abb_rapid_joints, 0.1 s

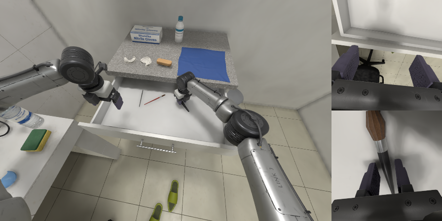R joints 78 3 -91 48 82 -81 7, 653 -14 22, 0 0 -100, 63 -78 0, 30. L joints 99 62 -87 120 99 -97 59, 436 291 234, 0 0 -100, 0 -100 0, 94. Torso joints 199. Camera 226 12 604, 50 9 -86, 18 -98 0
T_ROB_R: MoveAbsJ [78.2,2.8,-91.2,47.7,82.4,-80.9,6.6], vmax, fine, tool0;
T_ROB_R: g_MoveTo 29.9;
T_ROB_L: MoveAbsJ [99.0,61.8,-87.4,119.8,99.0,-97.0,58.6], vmax, fine, tool0;
T_ROB_L: g_MoveTo 94.0;
Set_torso [199.0];

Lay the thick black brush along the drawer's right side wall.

T_ROB_R: MoveAbsJ [77.6,2.4,-91.2,46.7,82.1,-80.3,6.2], vmax, fine, tool0;
T_ROB_R: g_MoveTo 23.0;
